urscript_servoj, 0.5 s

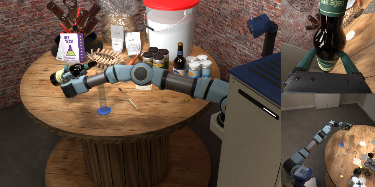R joints 53 78 32 39 -117 72 -6, 625 -869 218, -30 -93 -21, -33 30 -89, 73. Torso joints 739. Camera 1017 716 1136, -37 -74 -56, -88 47 -4
servoj([0.9264, 1.3544, 0.5574, 0.6721, -2.0417, 1.2644, -0.1066])
rq_move(24)
set_torso([0.739])

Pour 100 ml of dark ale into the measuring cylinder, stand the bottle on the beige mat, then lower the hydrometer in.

servoj([0.9125, 1.3533, 0.5142, 0.6735, -2.1196, 1.2625, 0.1352])
rq_move(55)
